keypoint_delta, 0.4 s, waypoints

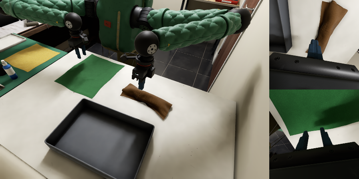R -316 543 817, 0 100 0, -48 0 -88, 36. L 49 475 477, -2 100 -4, 48 5 88, 0. Base. Camera 1404, 3 72 69, 100 -4 0

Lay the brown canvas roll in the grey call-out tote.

R573488442525500544475500456 L530516490535503562469499444 B500500500
